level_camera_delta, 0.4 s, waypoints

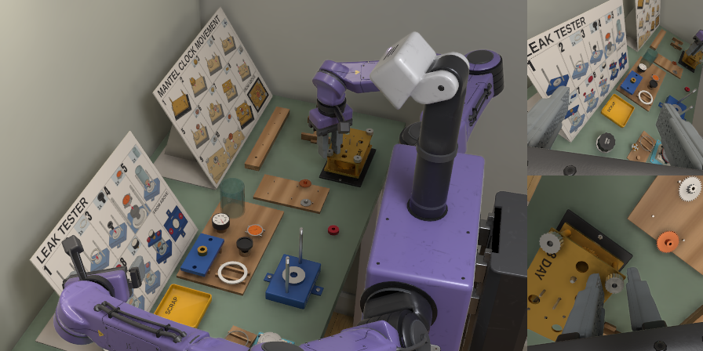R 156 1377 1674, 1 100 -1, -89 0 -45, 27. L -269 1118 1032, 2 50 87, 98 -16 7, 94. Base. Camera 1461, 0 66 75, 100 0 0

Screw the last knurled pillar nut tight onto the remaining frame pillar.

R501500500500500500473
